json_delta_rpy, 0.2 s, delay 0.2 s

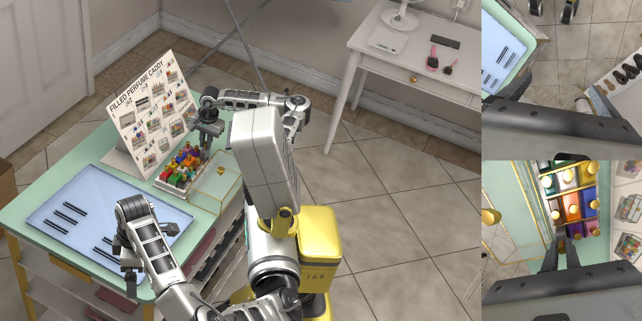R 201 -573 867, 0 0 -100, 88 -48 0, 15. L 380 136 1107, 0 0 -100, 0 100 0, 110. Base. Camera 297 901 2207, -11 -72 -69, -99 4 12

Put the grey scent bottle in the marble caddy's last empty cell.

{"right": {"position": {"x": 0.0, "y": -0.1, "z": -5.2}, "grip": 0.00}}
